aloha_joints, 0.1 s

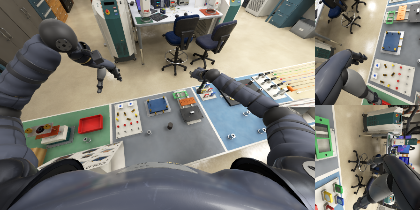R joints 50 45 -63 83 30 -44 -12, 678 -303 177, 42 -49 -77, 69 72 -8, 96, tips 15 -12 123, 24 105 124, 6 106 125, -10 40 67, -21 39 60. L joints 62 53 -44 122 76 -98 28, 446 210 380, -22 13 -97, -84 48 26, 96, tips 15 12 123, 21 -106 124, 4 -106 125, -13 -107 122, -28 -104 102. Torso joints 889. Base. Head 0 59. Camera 119 0 735, 52 0 -85, -1 -100 0
[1.083, 0.932, -0.775, 2.135, 1.324, -1.713, 0.490, 1.00, 0.015, 0.012, 0.123, 0.021, -0.106, 0.124, 0.004, -0.106, 0.125, -0.013, -0.107, 0.122, -0.028, -0.104, 0.102, 0.874, 0.778, -1.099, 1.448, 0.528, -0.766, -0.211, 1.00, 0.015, -0.012, 0.123, 0.024, 0.105, 0.124, 0.006, 0.106, 0.125, -0.010, 0.040, 0.067, -0.021, 0.039, 0.060, 0.889, 0.000, 0.000, 0.000, -0.006, 1.023]

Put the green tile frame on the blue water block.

[1.083, 0.932, -0.775, 2.135, 1.325, -1.714, 0.490, 1.00, 0.015, 0.012, 0.123, 0.021, -0.106, 0.124, 0.004, -0.106, 0.125, -0.013, -0.107, 0.122, -0.028, -0.104, 0.102, 0.923, 0.728, -1.136, 1.391, 0.633, -0.797, 0.008, 1.00, 0.015, -0.012, 0.123, 0.023, 0.106, 0.124, 0.006, 0.106, 0.125, -0.010, 0.040, 0.067, -0.021, 0.039, 0.060, 0.888, 0.000, 0.000, 0.000, -0.006, 1.023]
